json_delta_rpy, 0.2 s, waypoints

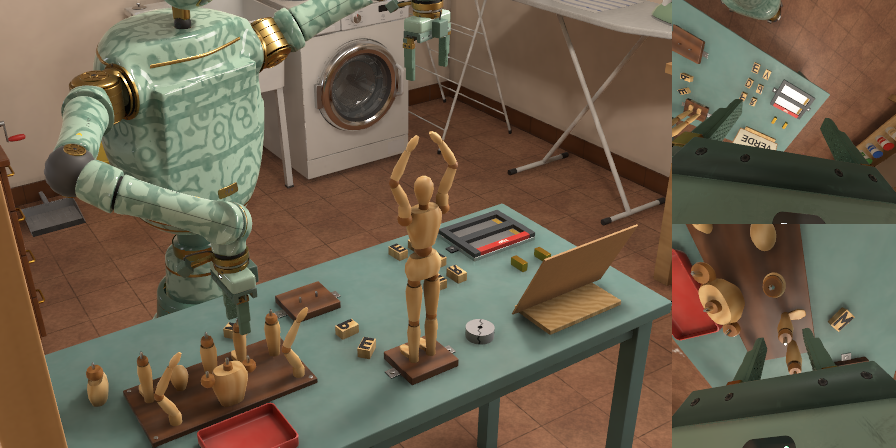R 515 -301 120, 1 0 -100, -95 31 -1, 51. L 462 355 429, 0 0 -100, 0 100 0, 110. Base. Camera 1588 -1140 1049, -61 63 -48, 74 67 -4

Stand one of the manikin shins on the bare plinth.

{"right": {"position": {"x": -0.2, "y": -1.2, "z": -30.1}, "rotation": {"roll": -0.1, "pitch": 0.3, "yaw": 0.5}}, "left": {"position": {"x": 0.4, "y": -0.2, "z": 0.4}, "rotation": {"roll": -0.2, "pitch": 0.2, "yaw": 0.0}}, "base": {"forward": 0.0, "left": -0.1, "turn_left": 0.0}}
